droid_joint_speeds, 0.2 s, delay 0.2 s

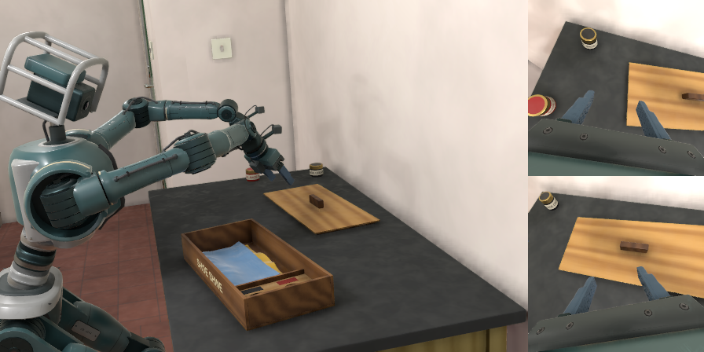R joints 103 -7 -102 56 -96 56 -140, 623 140 111, 54 28 -79, 47 -88 0, 72. L joints 117 53 -120 76 93 -52 23, 646 391 125, 59 0 -80, 0 -100 0, 75. Torso joints 250. Base. Camera 217 -1607 605, 19 95 -26, 97 -22 -8

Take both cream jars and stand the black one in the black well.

[0.00, 0.01, 0.00, 0.01, 0.00, 0.00, 0.01, 0.34, 0.01, 0.00, 0.00, 0.01, -0.01, 0.00, 0.01, 0.32, 0.000, -0.009, 0.144, 0.00]
